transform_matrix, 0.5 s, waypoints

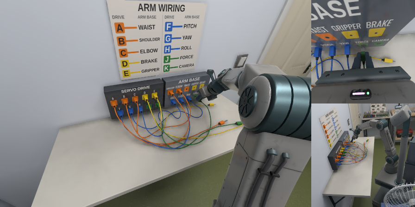R 640 -34 68, 53 27 -80, 45 -90 -1, 13. Base. Head 6 36. Camera 11 159 464, 81 9 -58, 11 -99 0
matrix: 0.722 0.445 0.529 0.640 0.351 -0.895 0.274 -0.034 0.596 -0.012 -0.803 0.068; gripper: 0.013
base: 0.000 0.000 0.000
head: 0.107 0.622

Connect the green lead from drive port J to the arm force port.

matrix: 0.722 0.445 0.529 0.648 0.351 -0.895 0.274 -0.031 0.596 -0.012 -0.803 0.066; gripper: 0.006
